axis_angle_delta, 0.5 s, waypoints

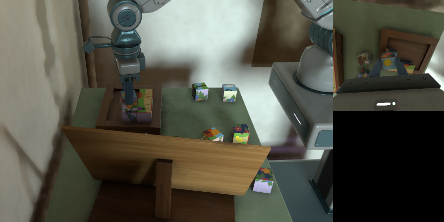R 648 123 107, 0 -1 -100, 17 -98 1, 39. Camera 614 897 612, -7 -81 -58, -100 7 3

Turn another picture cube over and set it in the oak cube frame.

position: 4.0 -1.5 0.0; rotation: 0.00 -0.04 -1.00 14.5; gripper: 2.9
